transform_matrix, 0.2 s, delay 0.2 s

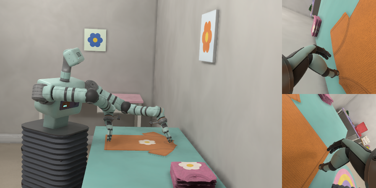R 374 92 56, -7 -6 -100, 64 -77 1, 49, tips 13 8 105, 18 70 106, 4 71 105. L 706 320 54, 30 27 -91, -64 77 2, 49, tips 13 -9 105, 18 -70 106, 4 -71 105. Base. Camera 1560 -1595 656, -49 86 -14, 87 50 4
right matrix: 0.768 0.637 -0.066 0.374 0.634 -0.771 -0.063 0.092 -0.091 0.006 -0.996 0.056; gripper: 0.049; thumb: 0.013 0.008 0.105; index: 0.018 0.070 0.106; middle: 0.004 0.071 0.105
left matrix: -0.710 -0.636 0.302 0.706 -0.576 0.772 0.268 0.320 -0.404 0.016 -0.915 0.054; gripper: 0.049; thumb: 0.013 -0.009 0.105; index: 0.018 -0.070 0.106; middle: 0.004 -0.071 0.105
base: 0.000 0.000 0.000

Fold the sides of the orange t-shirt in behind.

right matrix: 0.768 0.638 -0.064 0.373 0.635 -0.770 -0.059 0.093 -0.087 0.004 -0.996 0.053; gripper: 0.050; middle: 0.003 0.070 0.105
left matrix: -0.711 -0.633 0.305 0.707 -0.573 0.774 0.270 0.321 -0.407 0.017 -0.913 0.052; gripper: 0.050; thumb: 0.013 -0.008 0.105; middle: 0.004 -0.070 0.105
